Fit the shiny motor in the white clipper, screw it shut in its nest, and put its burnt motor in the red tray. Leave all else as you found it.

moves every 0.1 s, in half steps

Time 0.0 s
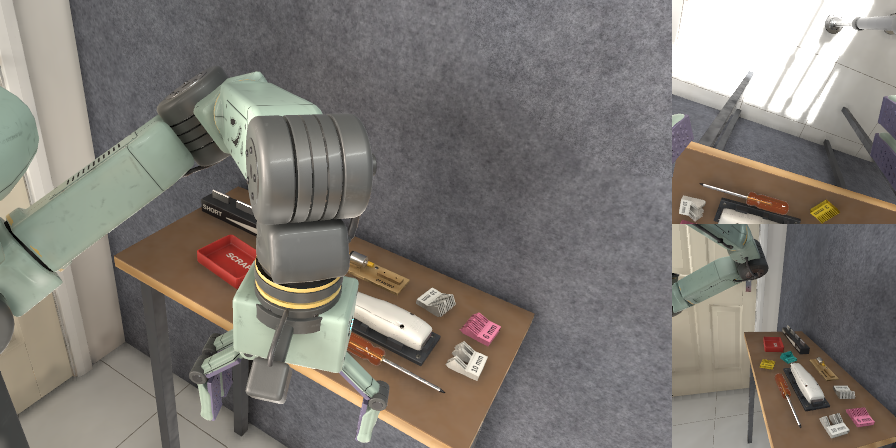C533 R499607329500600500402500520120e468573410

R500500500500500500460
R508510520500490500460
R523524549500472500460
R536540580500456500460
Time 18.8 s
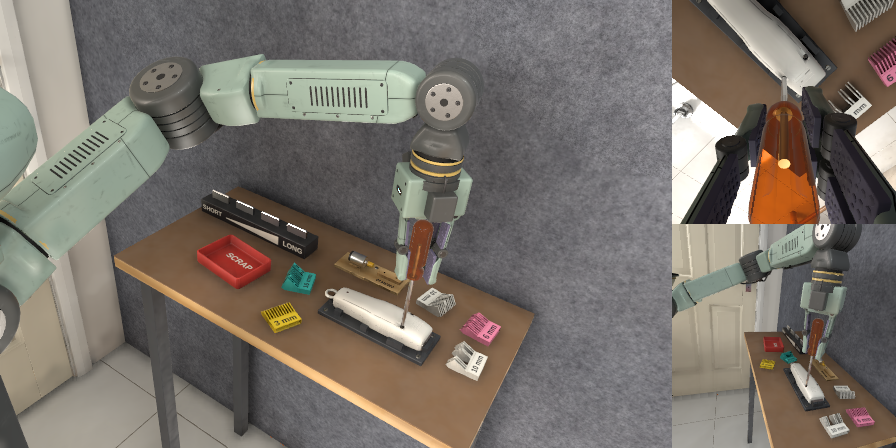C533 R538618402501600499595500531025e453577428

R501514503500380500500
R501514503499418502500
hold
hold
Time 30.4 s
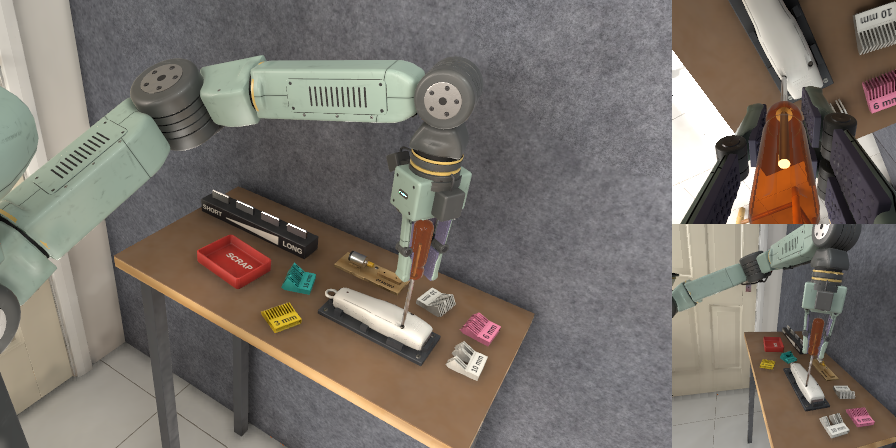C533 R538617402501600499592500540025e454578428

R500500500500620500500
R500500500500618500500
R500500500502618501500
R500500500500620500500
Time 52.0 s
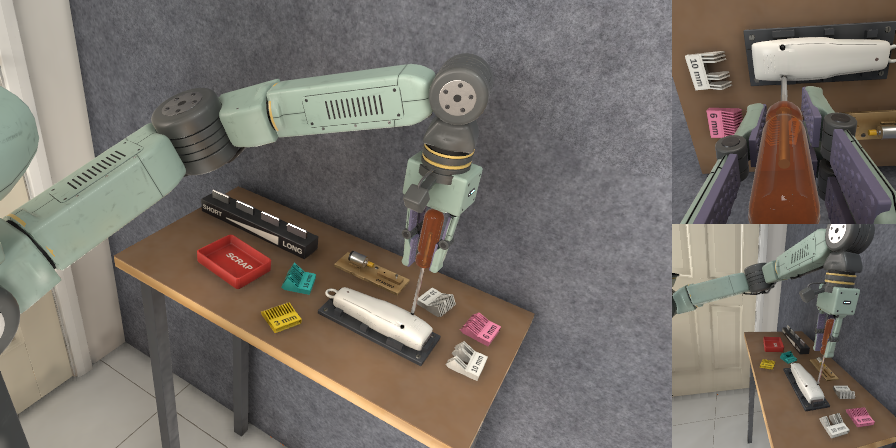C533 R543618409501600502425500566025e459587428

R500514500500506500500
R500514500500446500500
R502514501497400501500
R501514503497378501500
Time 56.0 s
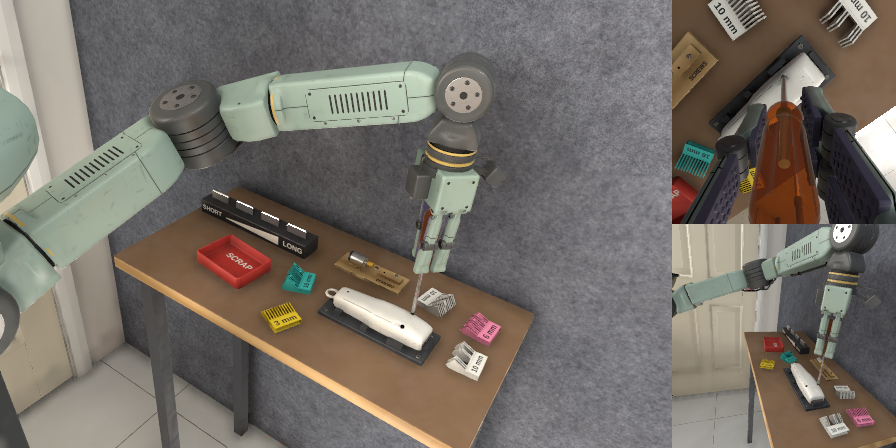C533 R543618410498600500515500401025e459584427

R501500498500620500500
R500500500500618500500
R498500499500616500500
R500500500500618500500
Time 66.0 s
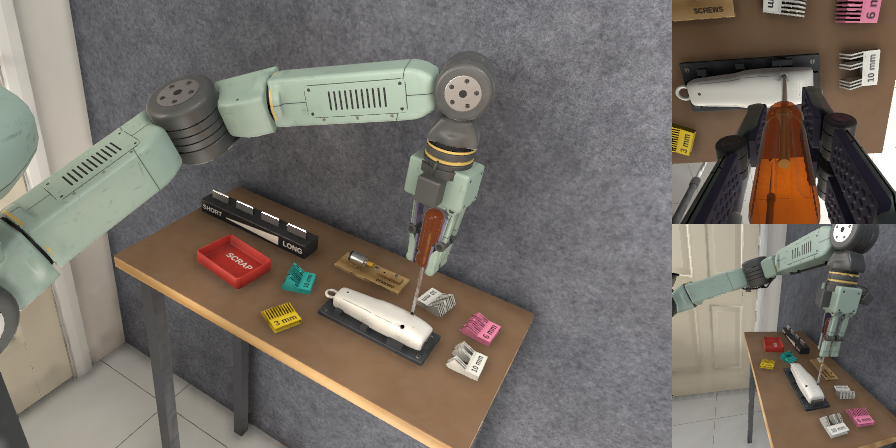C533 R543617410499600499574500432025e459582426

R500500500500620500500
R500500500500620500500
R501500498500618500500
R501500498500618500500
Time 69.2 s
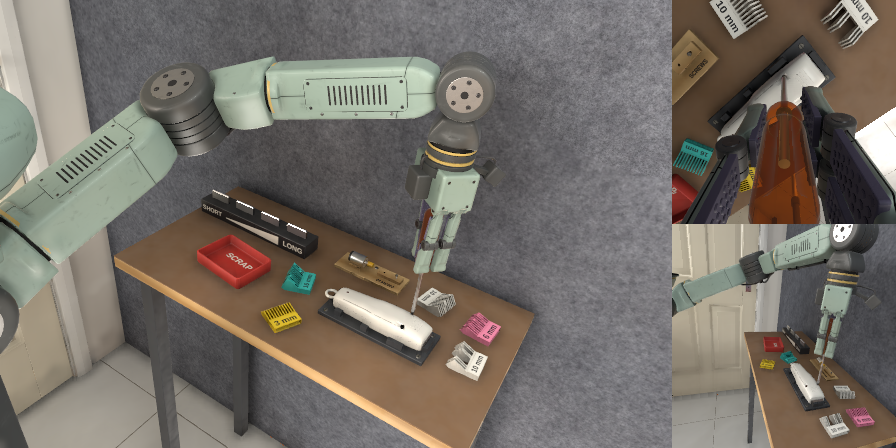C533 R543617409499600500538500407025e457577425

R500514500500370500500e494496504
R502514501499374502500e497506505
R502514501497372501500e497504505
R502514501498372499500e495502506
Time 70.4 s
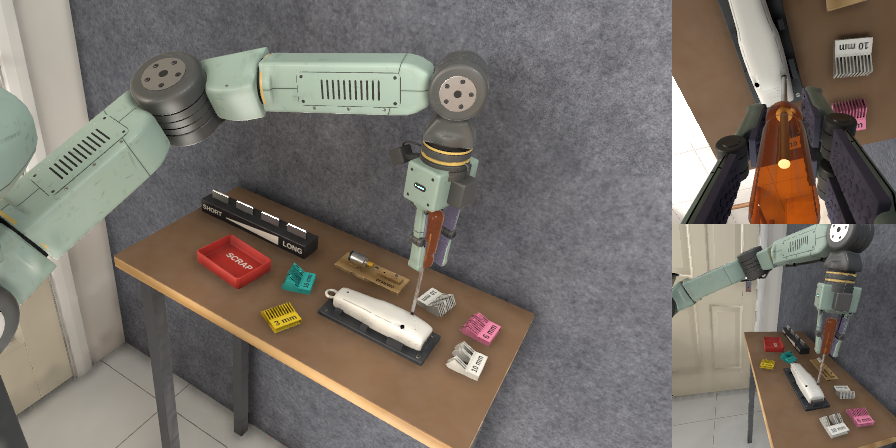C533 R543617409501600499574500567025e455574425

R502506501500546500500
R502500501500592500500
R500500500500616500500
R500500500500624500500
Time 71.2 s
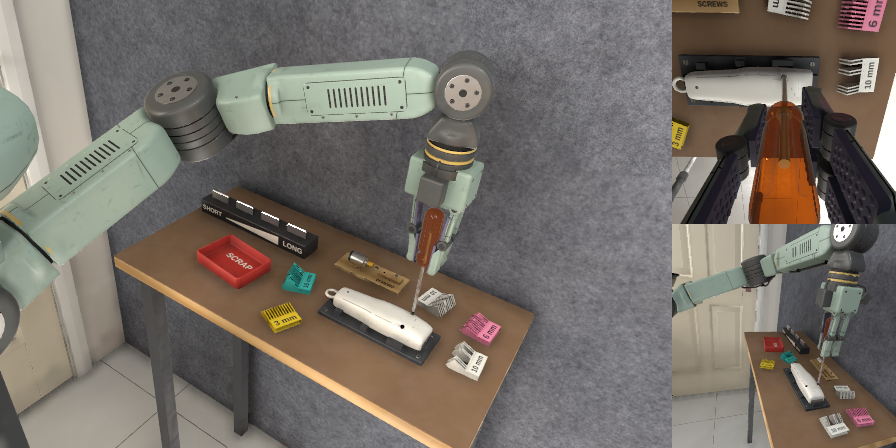C533 R543617409499600499579500438025e458581426

R500500500500624500500
R500500500500622500500
R500500500500624500500
R500500500500624500500
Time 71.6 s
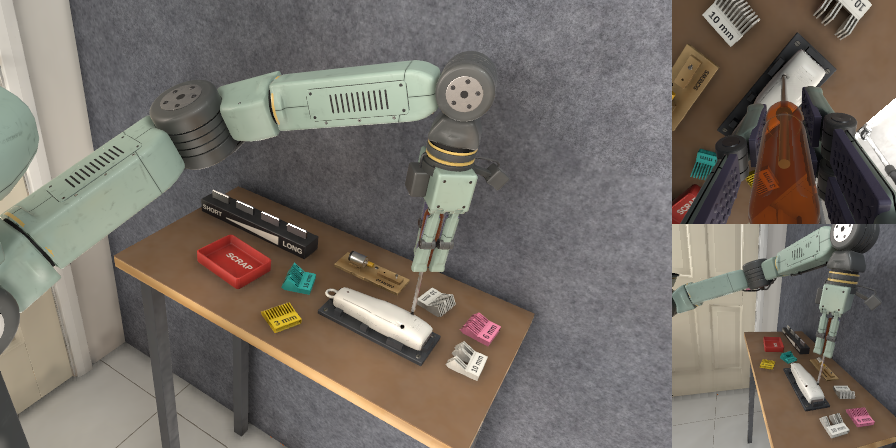C533 R543617410498600500502500400025e460584426

R501500498500624500500
R499500497500622500500
R500500500500622500500
R500500500498616499500
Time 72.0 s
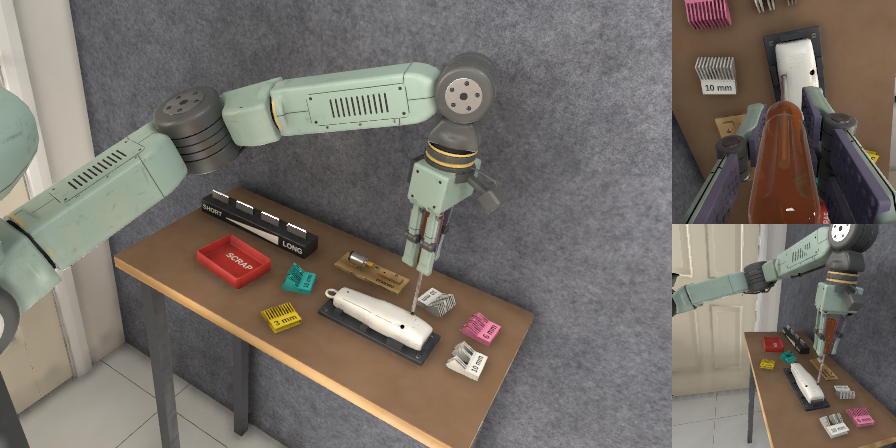C533 R543617409499600502424500435025e460586427

R500508500498566499500
R500514500500508500500
R500514500500448500500e501508503
R502514501499406502500
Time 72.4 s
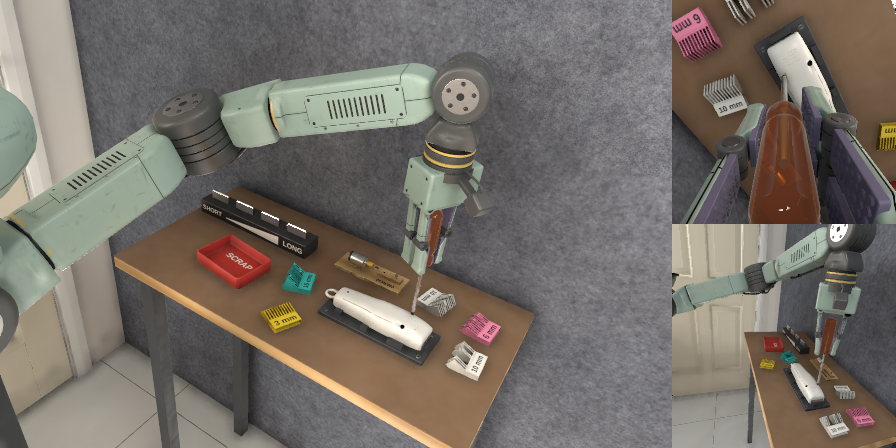C533 R543617409500600502415501447025e460587427

R502514501497384501500
R500514500499380502500
R500514500499380502500
R502514501497378501500
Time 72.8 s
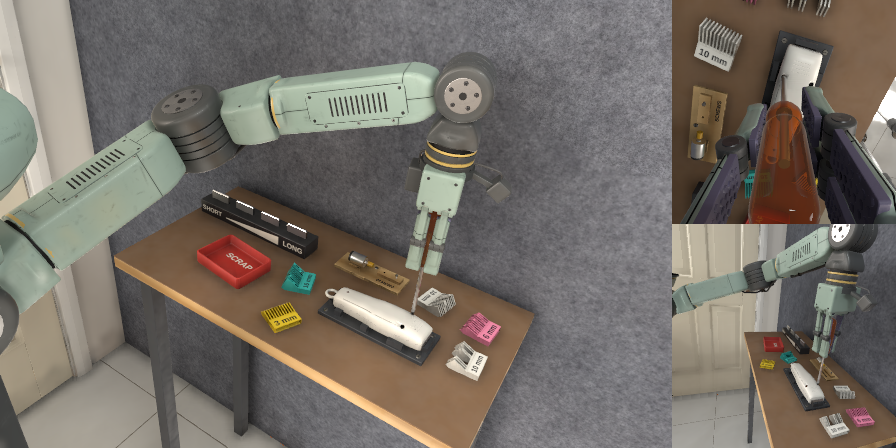C533 R543617409499600501481501402025e460585427

R502514501497380501500
R500514500499380502500
R500514500499378502500
R500514500500376500500
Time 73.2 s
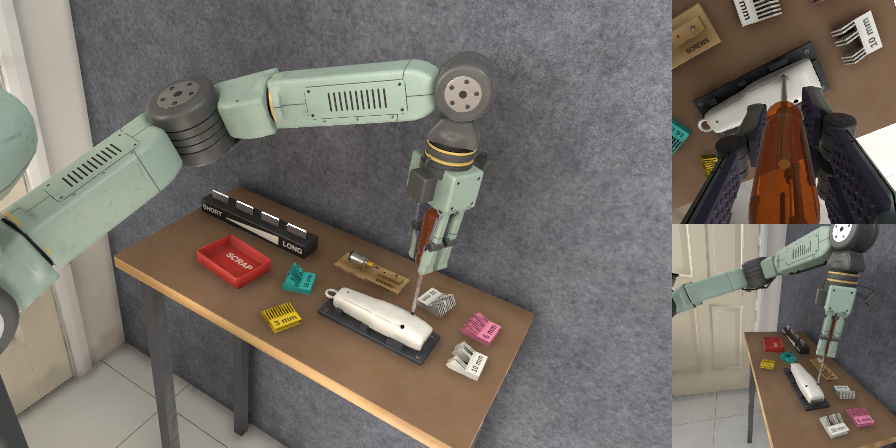C533 R543617409499600499560500420025e459582426

R502514501497380501500
R502514501497378501500
R502514501497380501500e494494504
R500514500499380502500
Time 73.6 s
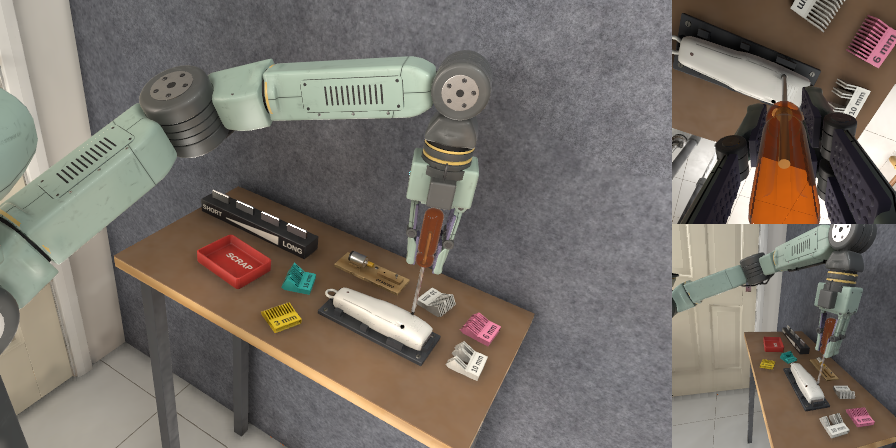C533 R543617409500600498600500492025e457579426

R500514500499380502500
R500514500499388502500
R500514500499426502500
hold
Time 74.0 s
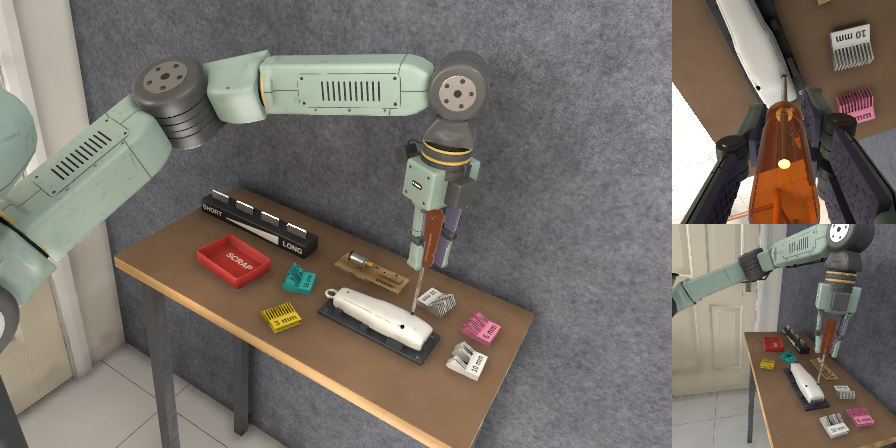C533 R543617409501600499581499559025e455575425

hold
hold
R502502501
R502490501
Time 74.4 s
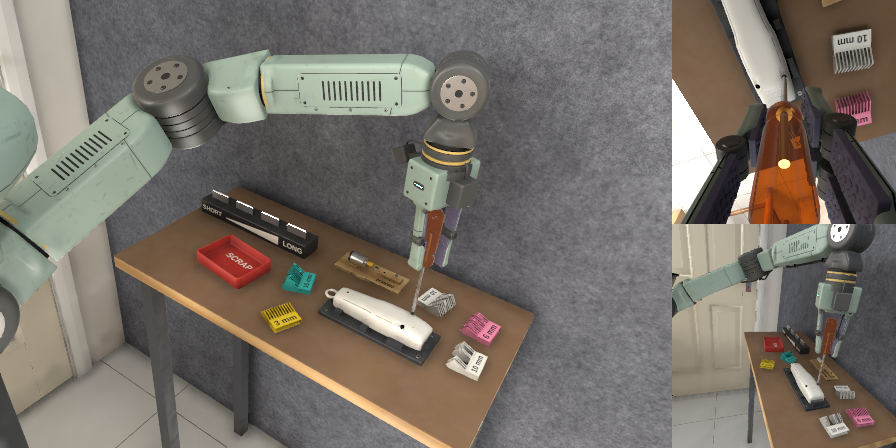C533 R543617409501600499580500561025e455575425

R500474500
R496462507501496498500
R489470544501482498500
R481486584500468500500
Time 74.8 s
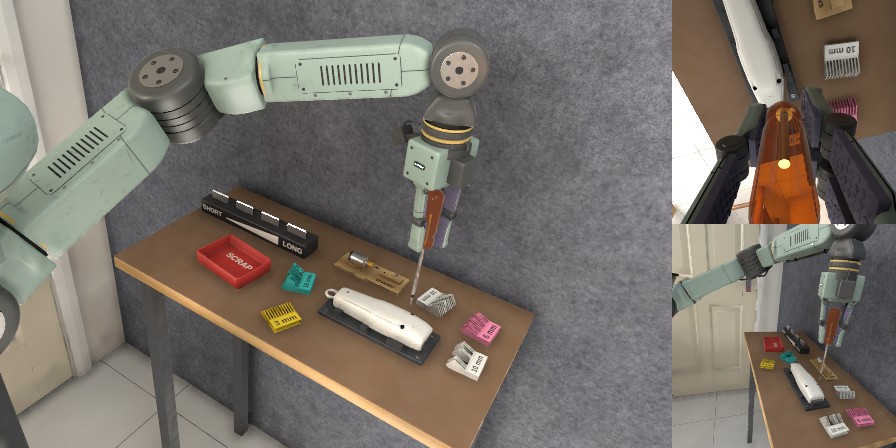C533 R542611415501600499574500567025e454573424

R474502606499464502500
R474508607500466500500
R475512599500468500500
R479516588500472500500
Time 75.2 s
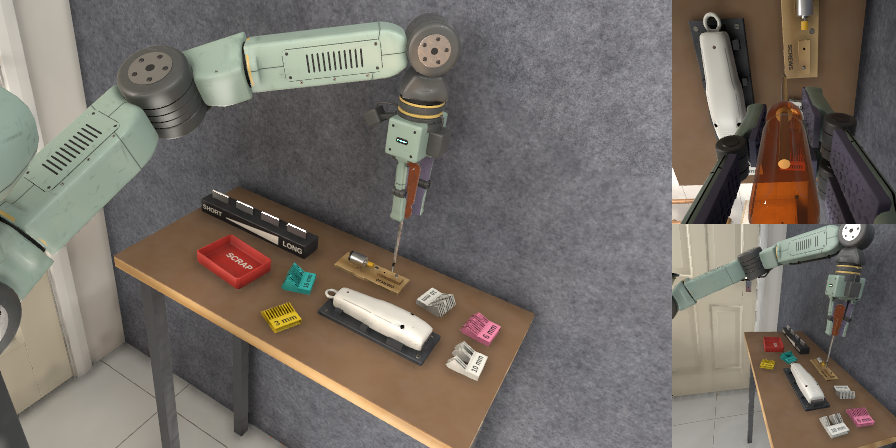C533 R536613436501600498556501583025e449574429

R485524557502480501500
R492530530
R498522508
R499508502500500500500
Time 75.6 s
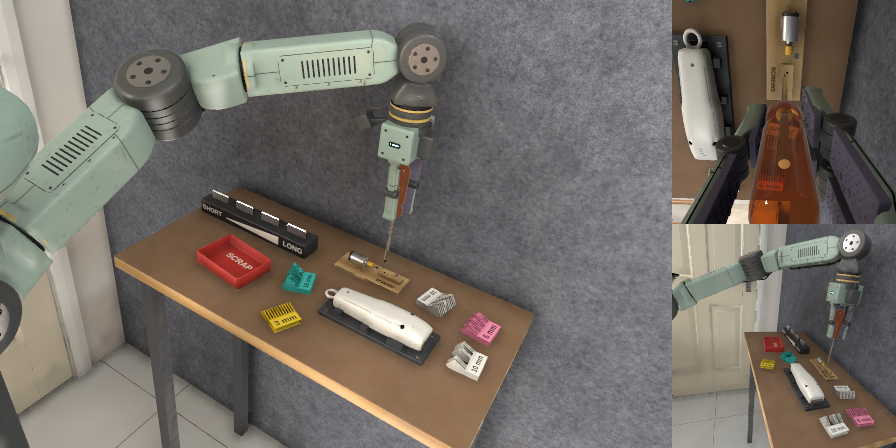C533 R535618442501600499551500586025e447576432

hold
hold
hold
hold
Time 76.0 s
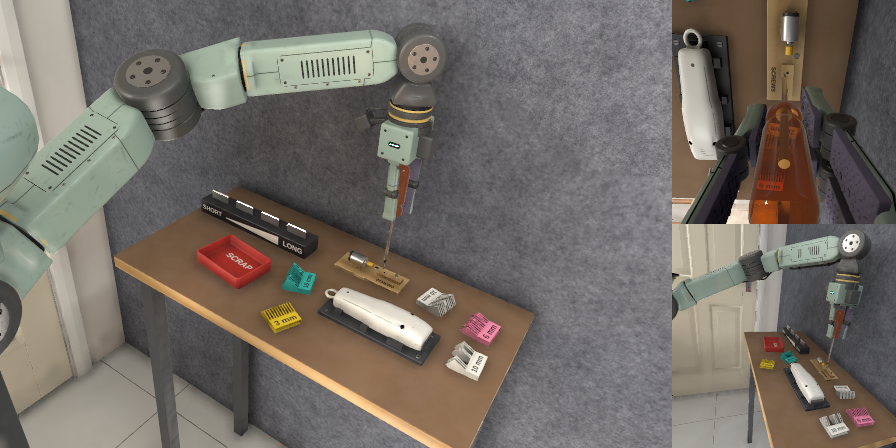C533 R535618442501600499551500586025e446576432

R503508504
R506516505
R504520504
R501514503501500498500
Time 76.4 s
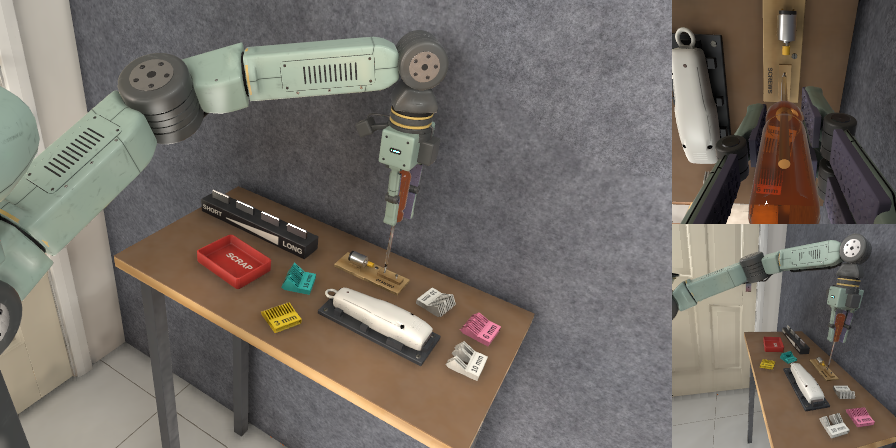C533 R536621443501600499551500586025e447578433

R499506502
R500502500
hold
hold
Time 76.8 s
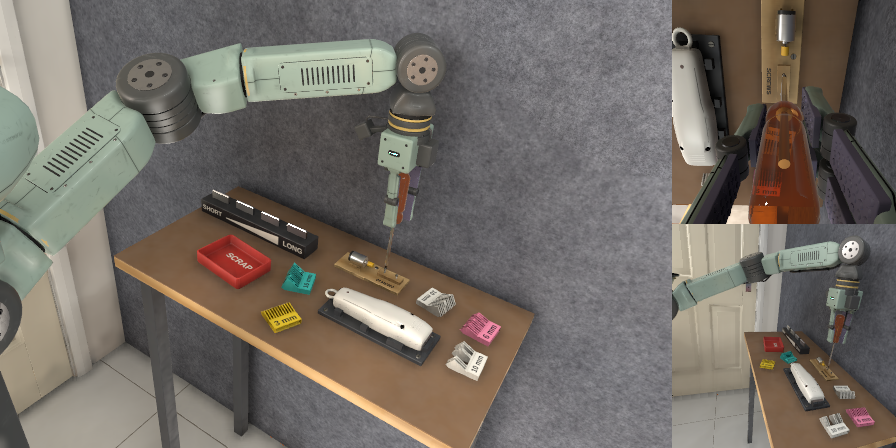C533 R536621443502600499551500586025e446578433

R500502500
R500506500
R500504500
R498500499
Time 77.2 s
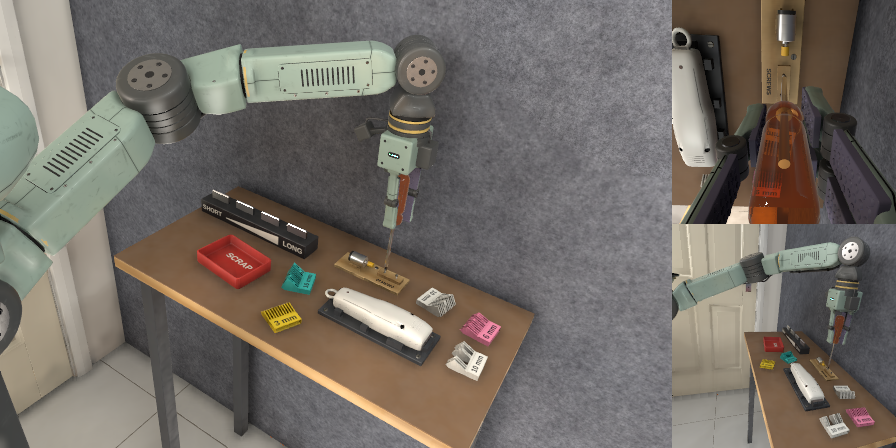C533 R536622443502600499551500586025e446578433

R495498493
R491496487
R491484482
R492470476497506501500
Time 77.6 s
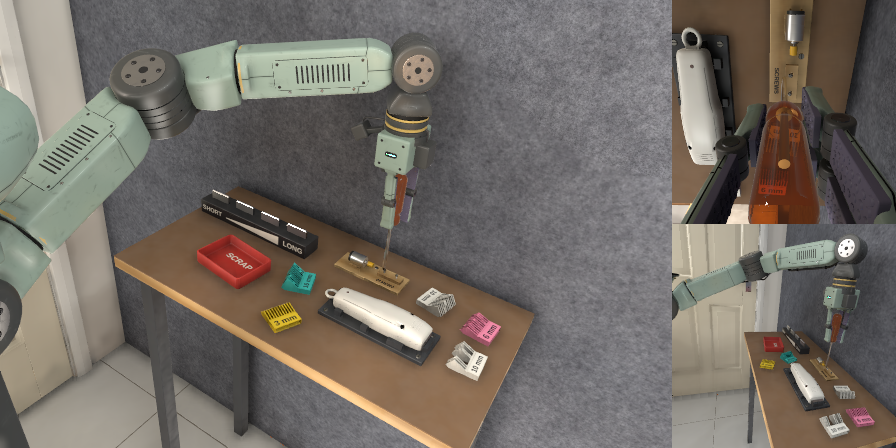C533 R534620440502600500551499586025e444577434

R503460457497540501500
R514458436500576500500
R518468428504596496500
R511482436506600492500
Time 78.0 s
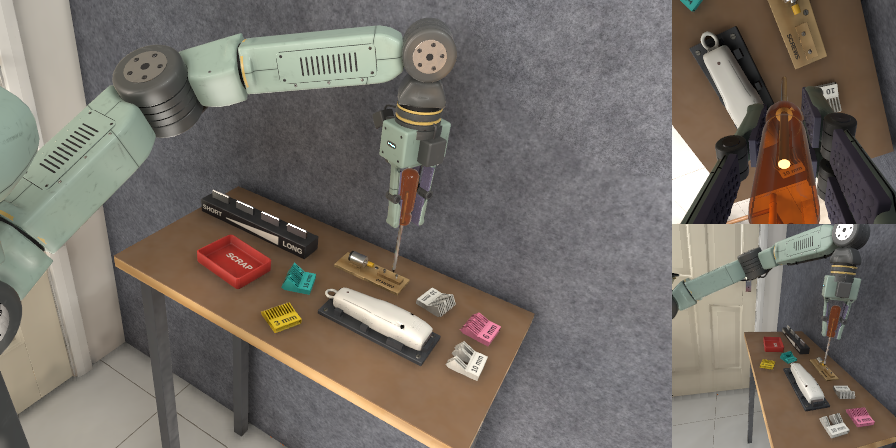C533 R536613428503600500587497549025e447574431

R508492444506600487500
R506496447504600487500
R506498447505600485500e493522519
R506498447507600486500
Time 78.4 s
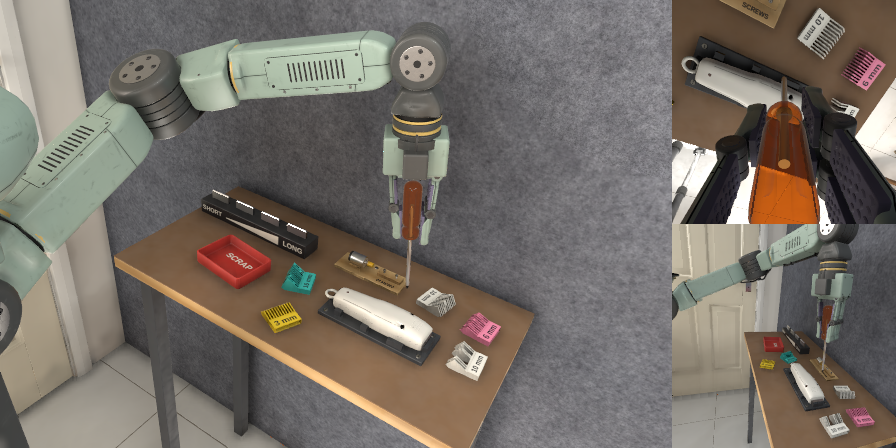C533 R538612417513599498597487479025e445576433

R506498447507600486500
R505498449506600487500
R505498449506598487500
R505500449507598486500
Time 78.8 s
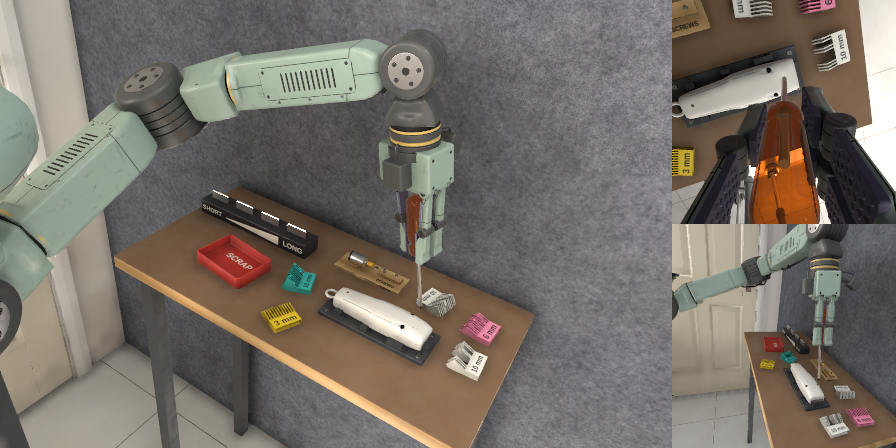C533 R539611406519598492559482421025e446581436

R504504446509598482500
R502510445510596476500
R498524445510592467500
R497532447510588458500e474572539
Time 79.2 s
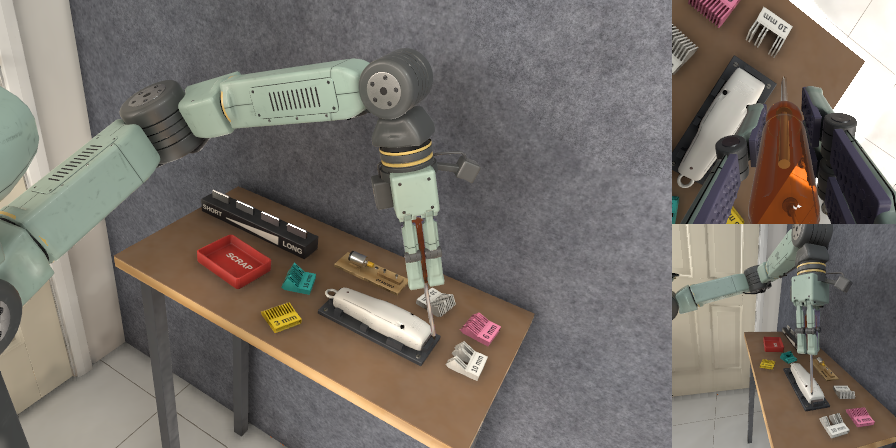C533 R539615395530594483493485401025e445589439

R494540448510584453500e471590541
R494542453509576455500
R492550467505552467500
R492556485501528480500
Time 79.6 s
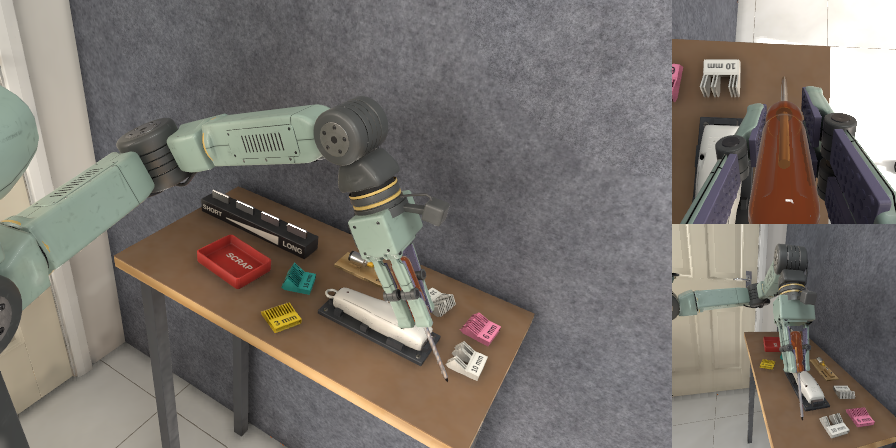C533 R538624386545585471448499415025e439606446

R488556501499512493500
R485556508503504504500
R477550515510500516500
R473546518520500528500
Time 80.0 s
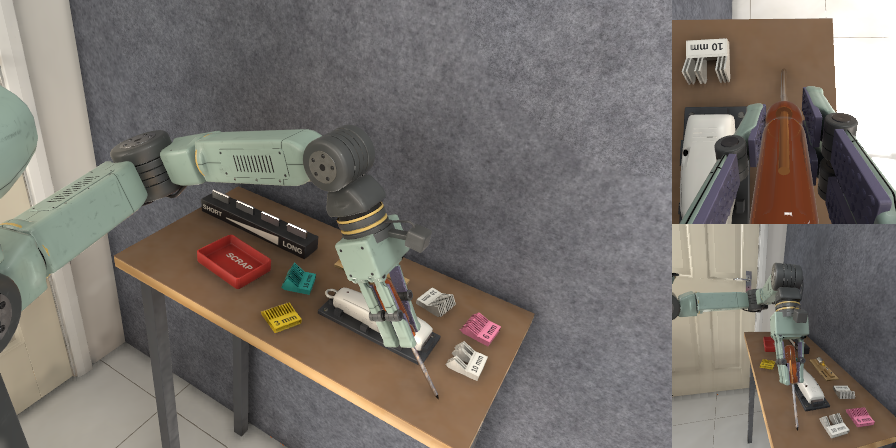C533 R534635388541587472445500417025e435613448

R472558520528500543500
R477556515531500546500
R481550511531500546500
R488546507530500544500
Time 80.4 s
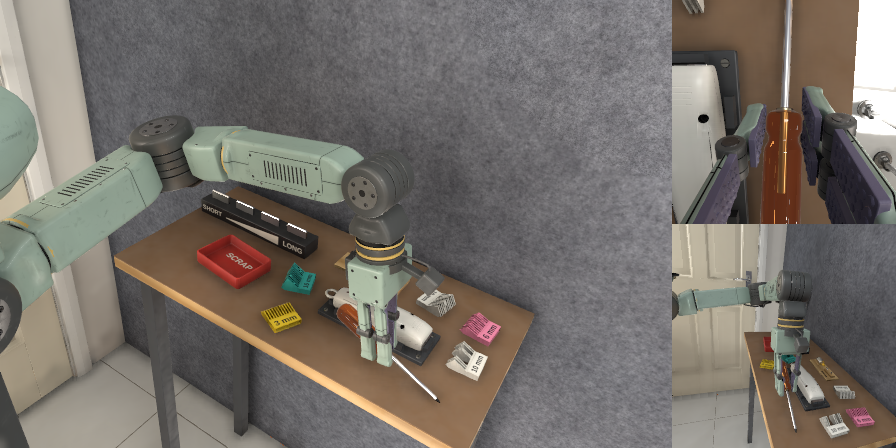C533 R529646391511599492444499417025e445603443

R494540504526500537500
R496532503522500531500
R499520502514500521500
hold
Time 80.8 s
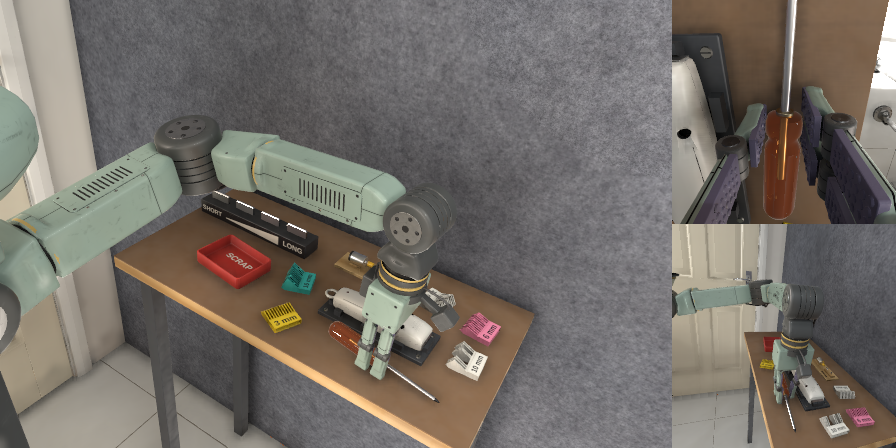C533 R529651392492600504444500417025e456599435

hold
hold
R500500500500500500510
R500500500500500500509
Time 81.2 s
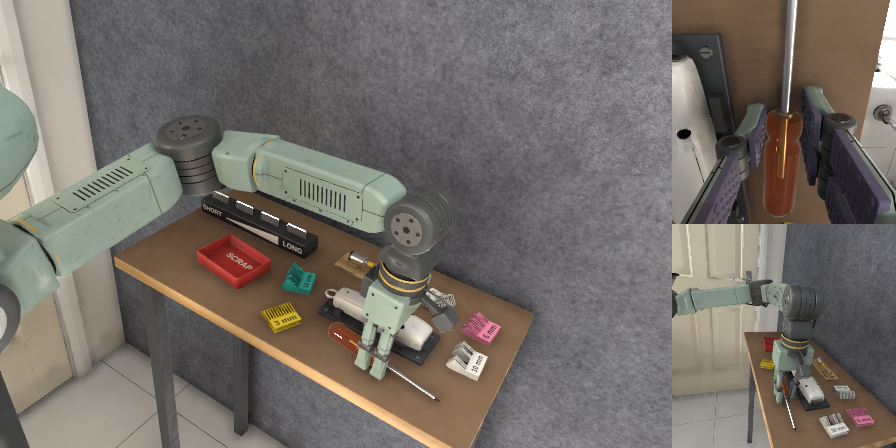C533 R529651392492600505444500417027e456599435

hold
hold
hold
hold
R500476500e498476495
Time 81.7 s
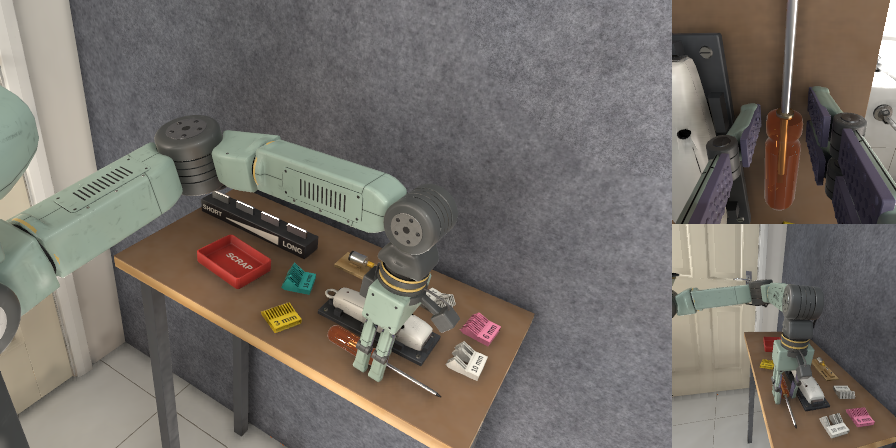C533 R529651392493600505444500417034e456599435

R500434500e493442488
R500422500
R501452498
hold
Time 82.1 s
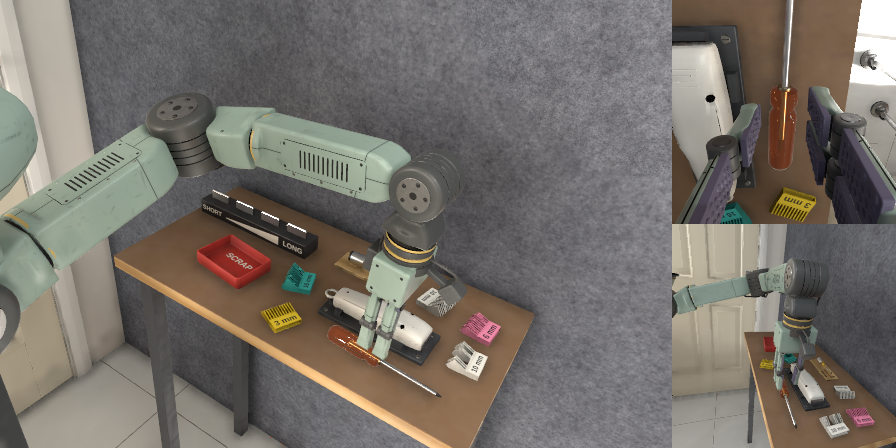C533 R529640392493600505444500417034e455590433

hold
hold
R505494521499498497520
R513490542498498495500
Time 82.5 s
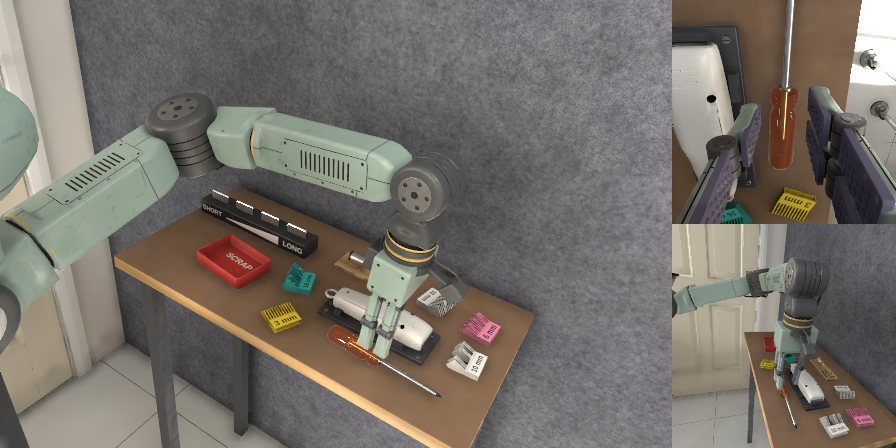C533 R529639393493600504445500417034e455590433

R519490561495498493500
R523496565495498493500
R524502563495498493500
R520506550496500494500
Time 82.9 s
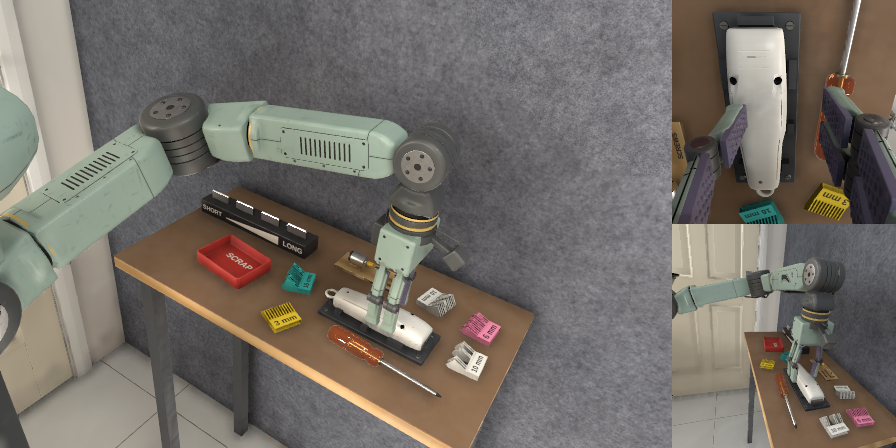C533 R534638405498600501446499416054e452592436

R510504529
R503502513
hold
hold
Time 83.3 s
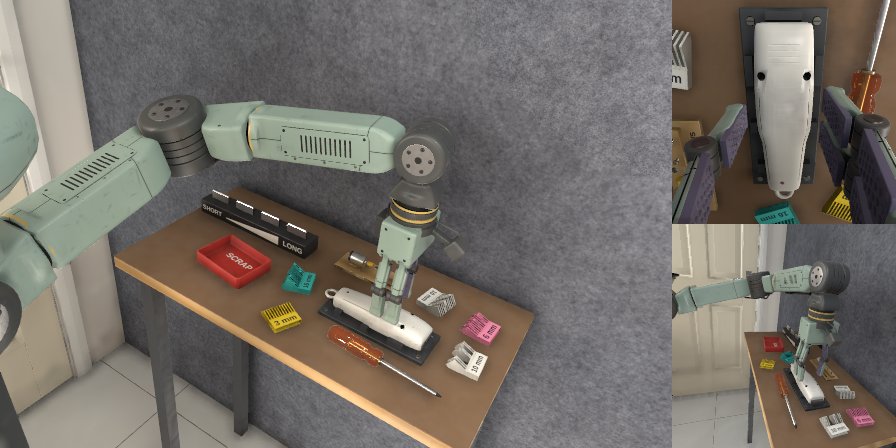C533 R535639409499600500446500416054e451593437

R500524500501500498492
R498544499
R498542499
R500520500
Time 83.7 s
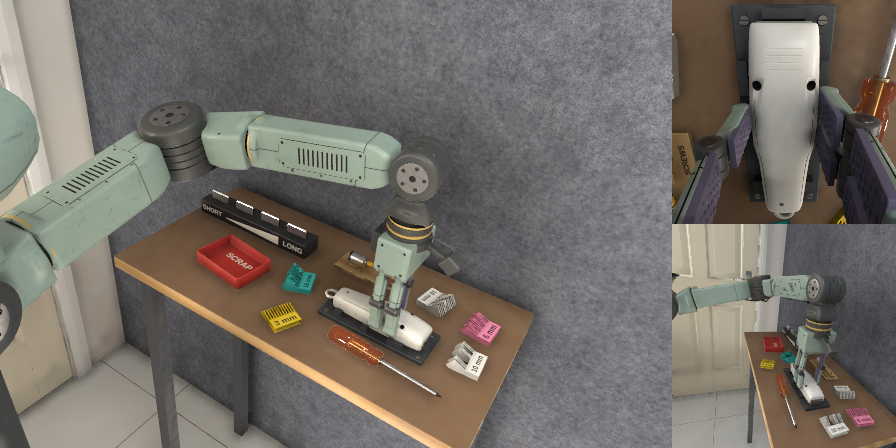C533 R535645409500600500446500416046e450596438

R501510498
R500512500
R500514500
R500516500
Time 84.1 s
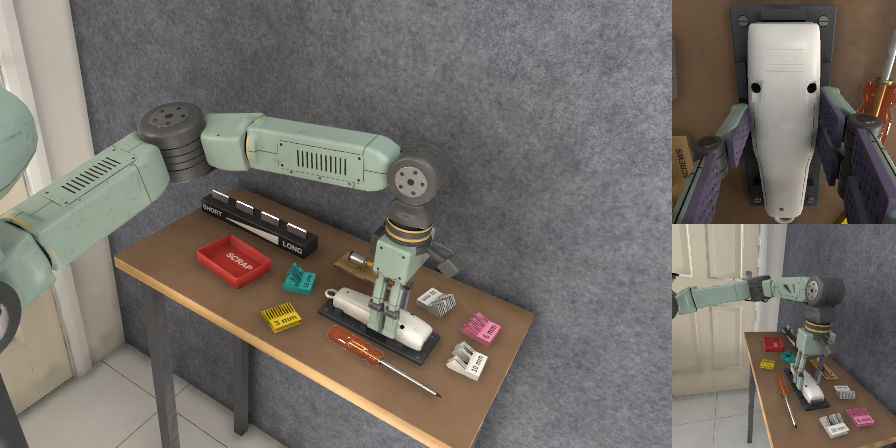C533 R535646409501600500446501416047e450596439

hold
R500512500
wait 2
R500510500499500502490
R500510500499500502490
R500510500499500502490
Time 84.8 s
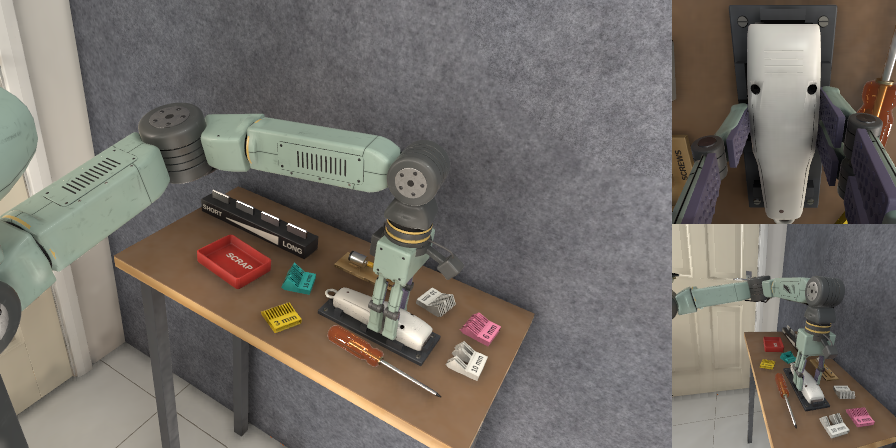C533 R535647409501600500446500416047e450597439

hold
hold
hold
R500510500498500499500
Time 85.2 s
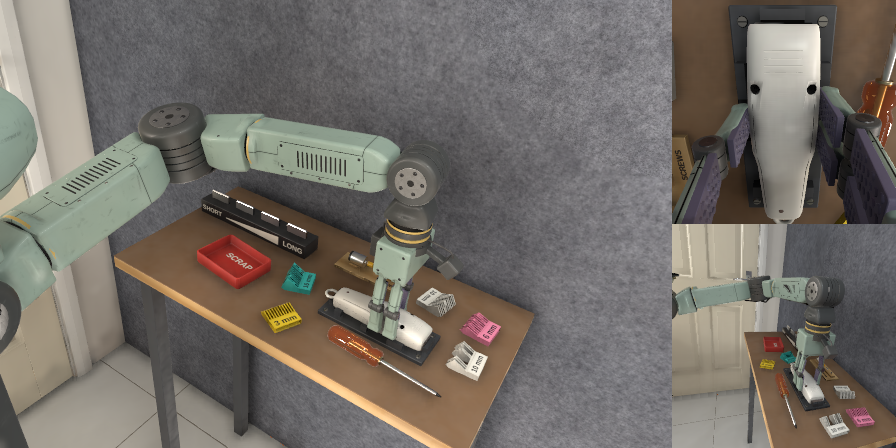C533 R535647409501600500446500416046e450597439

R499506502496500496500
R499504502493500492500
R499504502490500488500
R499506502490500488500
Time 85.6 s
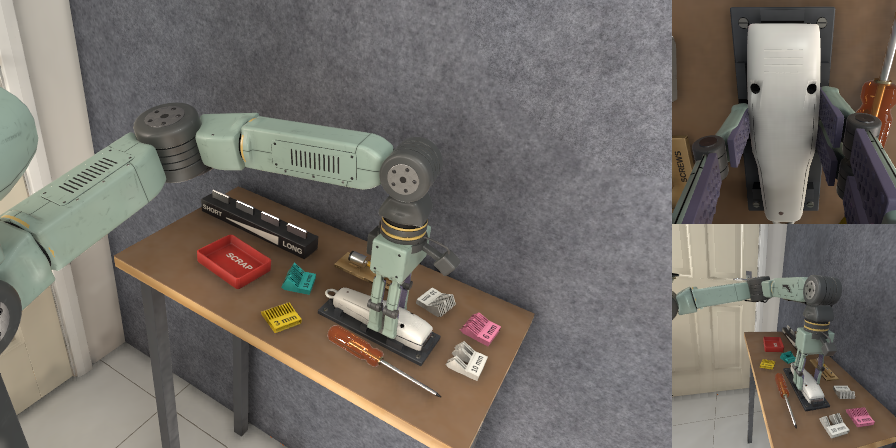C533 R535646409505600497446500416046e447598441

R499506502492500489500
R499506502494500490500
hold
hold
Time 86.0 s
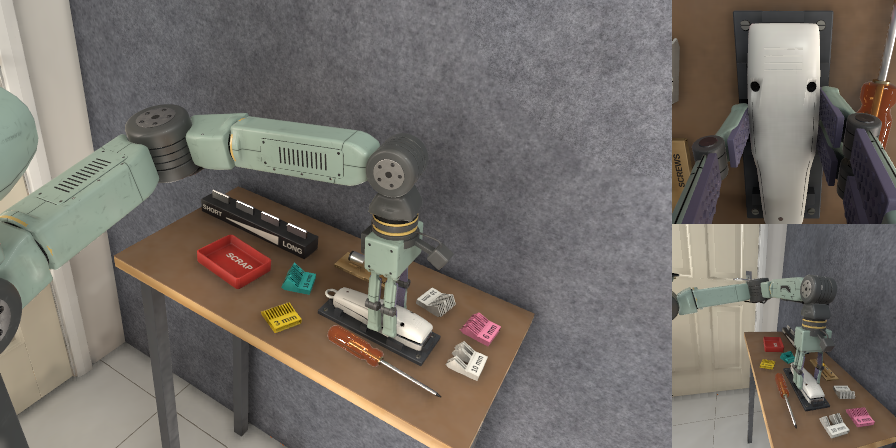C533 R535646410511599493446500416046e444599443

R500506500
hold
R500500500500500500500
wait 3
R500500500500500500510
R500500500500500500506
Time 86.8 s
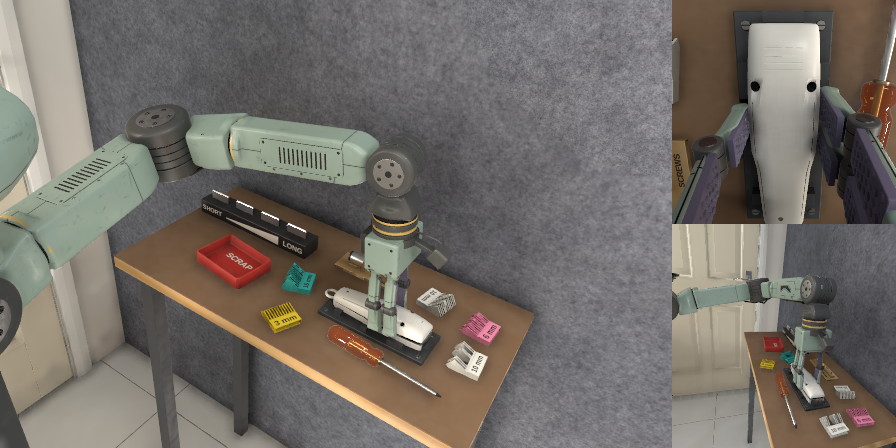C533 R535646410511599493446500416048e444599443

hold
hold
R500500500501500503500
R500498500504500506500
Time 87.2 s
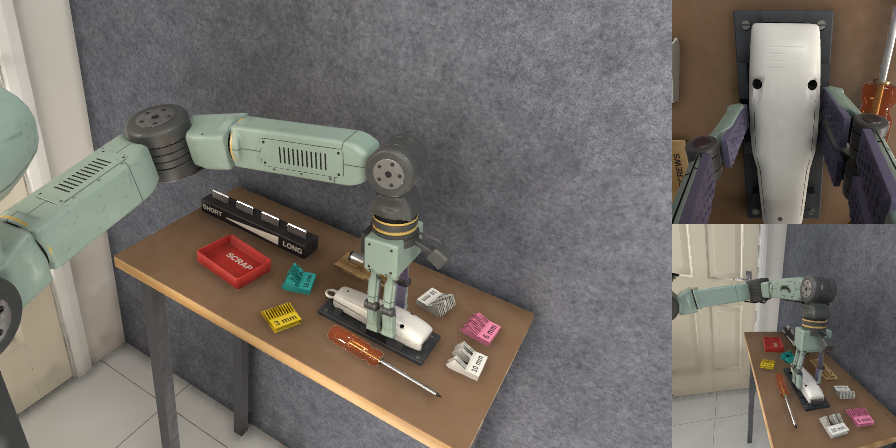C533 R535646410510599494446500416052e444599443

R503498499507500512500
R504496497510500516500
R500496500509500513500
R490498506
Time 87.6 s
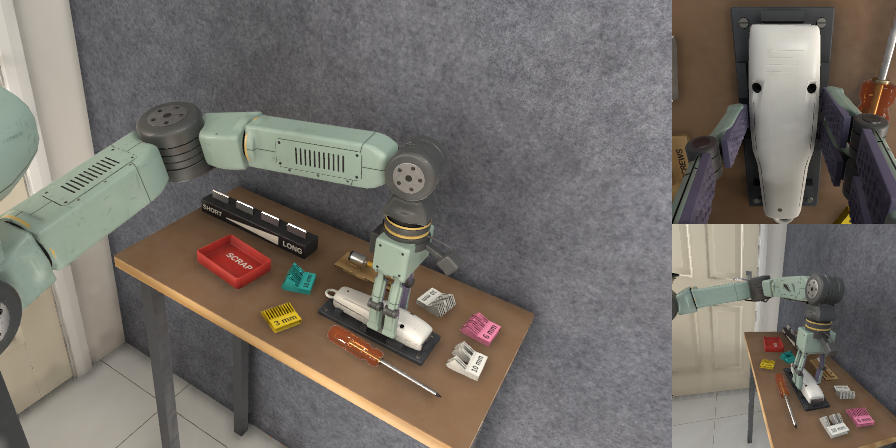C533 R535646409501600499446500416053e450596439

R484500510501498503500
hold
R497500501
hold
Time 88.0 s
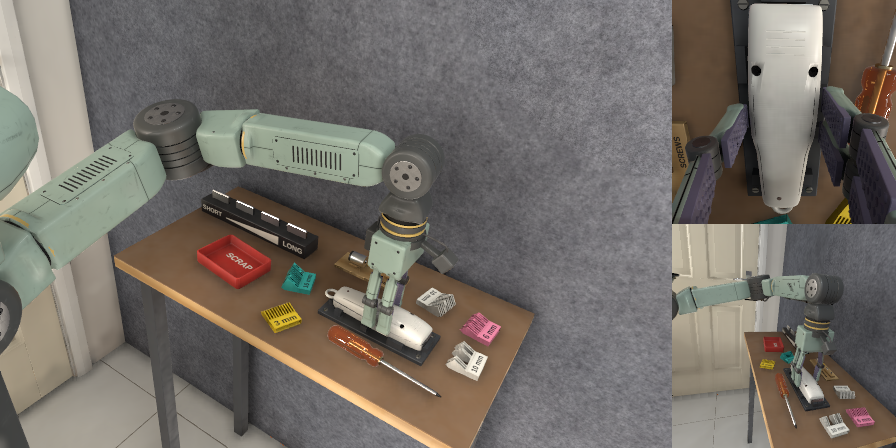C533 R533646411500600499446499416052e448596440

hold
R500500500500500500488
hold
hold
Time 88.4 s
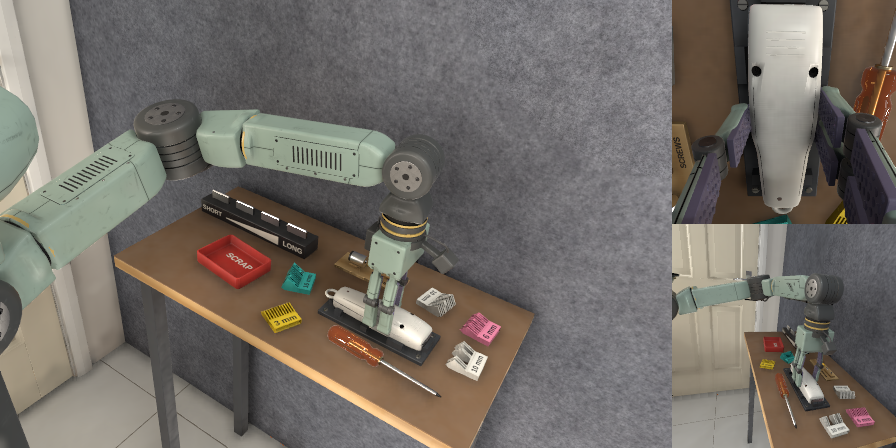C533 R533646411500600499446499416046e448596440

hold
hold
hold
R500498500
R500492500
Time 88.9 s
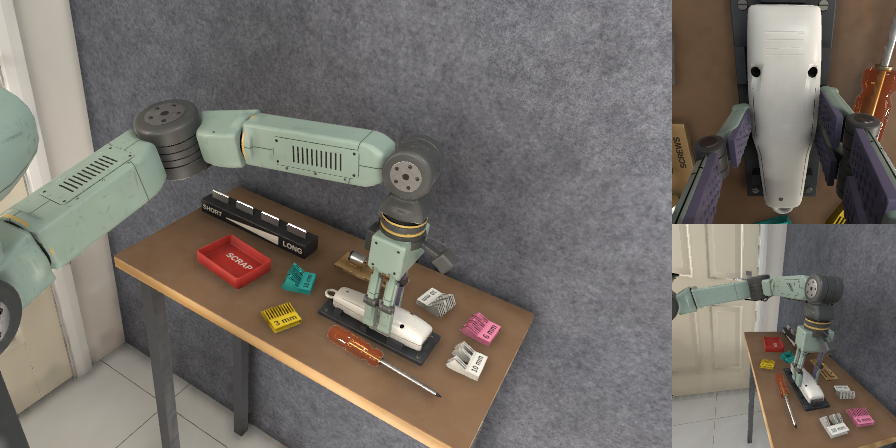C533 R533646411500600499446499416045e448596440

R500482500
R500470500
R488464505500504500500
R463468520502516501500
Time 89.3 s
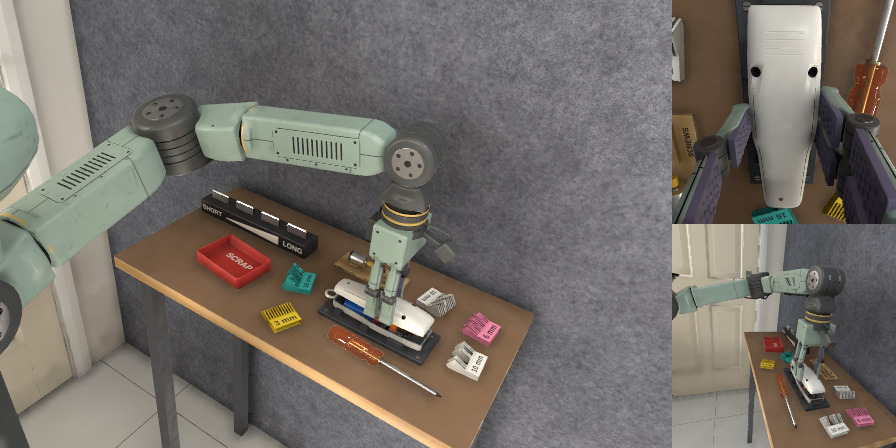C533 R532640411500600499446500416045e448593439

R433480536500526500500
R412490548500534500500
R398498552500538500500
R395500555499540502500
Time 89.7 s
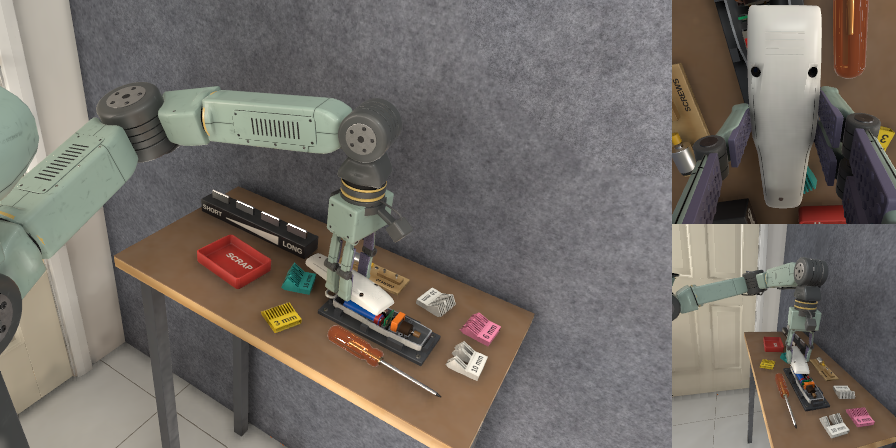C533 R516637419501600500428501430045e431593447

R395500555499540502500e387496526
R396500553499540502500e387488516
R393500554501542503500
R395500555499542502500e390508506
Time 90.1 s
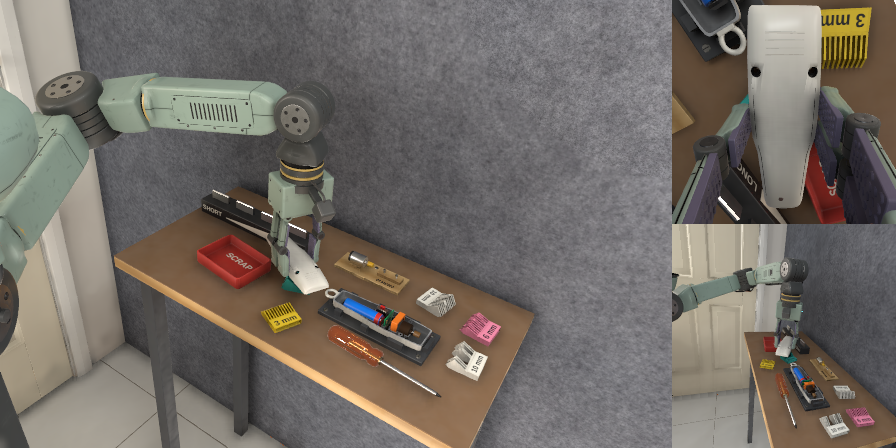C533 R494637431501600500411501454045e407593451

R396502556499540502500e386496495
R395500555501540503500e389502490
R393500554501540503500e388504483
R395500555499540502500e391496473
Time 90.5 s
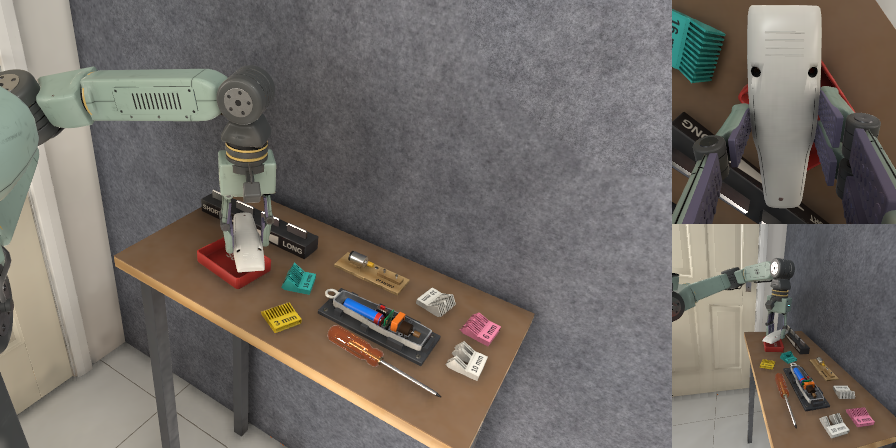C533 R472638442500600500402500481045e384594449

R396500556500540500500e393502467
R395500555500542500500e400494459
R401506551501540503500e410502460
R413516544501534503500e429514467
